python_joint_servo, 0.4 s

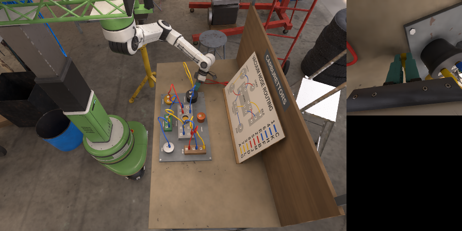R joints -69 68 118 94 92 76 -22, 686 158 32, -35 -25 -90, -4 -96 28, 12. Torso joints 563. Base. Camera 593 -786 1125, -5 55 -84, 100 0 -7
arm.servo_j([-1.213, 1.182, 2.053, 1.640, 1.603, 1.331, -0.391])
arm.gripper.move(0.012)
torso.move(0.563)
base.move(0.000, 0.000, 0.000)

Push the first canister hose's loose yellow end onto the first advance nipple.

arm.servo_j([-1.327, 1.266, 2.017, 1.793, 1.517, 1.367, -0.558])
arm.gripper.move(0.000)
